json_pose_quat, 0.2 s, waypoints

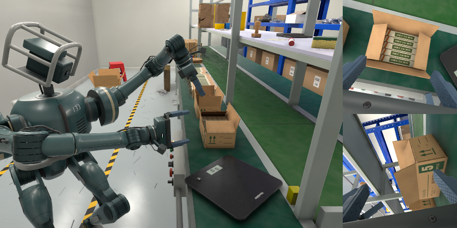R 479 318 865, 36 93 2, 2 2 -100, 110. L 430 460 977, 36 36 -86, 70 -71 0, 110. Camera 1005 -286 1241, -66 66 -37, 71 71 0
{"right": {"position": [0.479, 0.318, 0.865], "rotation": [0.703, -0.688, 0.121, -0.135], "gripper": 0.110}, "left": {"position": [0.430, 0.460, 0.977], "rotation": [0.099, -0.893, -0.366, -0.243], "gripper": 0.110}}

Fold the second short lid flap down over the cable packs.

{"done": true}
